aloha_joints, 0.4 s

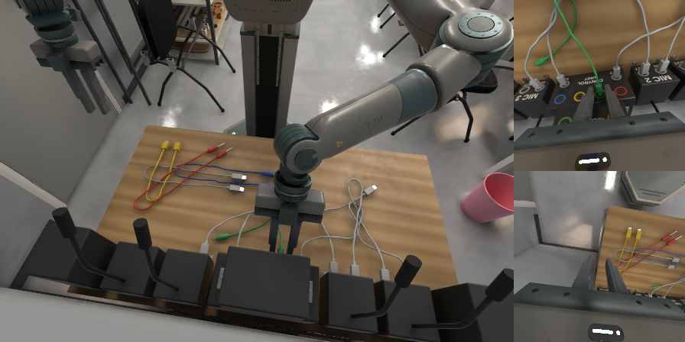R joints 105 74 -106 126 -95 80 -128, 497 -402 204, 17 0 -99, 0 100 0, 30. L joints 87 24 -103 85 63 -64 69, 783 114 110, 46 -1 -89, 1 100 0, 27. Torso joints 754. Base. Camera 933 81 693, -52 -7 -85, -13 99 0
[1.524, 0.423, -1.789, 1.477, 1.092, -1.122, 1.211, 0.21, 1.837, 1.298, -1.846, 2.207, -1.663, 1.404, -2.229, 0.24, 0.754, 0.000, 0.000, 0.000]

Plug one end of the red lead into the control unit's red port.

[1.572, 0.472, -1.773, 1.638, 1.094, -1.199, 1.280, 0.21, 1.837, 1.299, -1.846, 2.208, -1.663, 1.404, -2.228, 0.24, 0.754, 0.000, 0.000, 0.000]
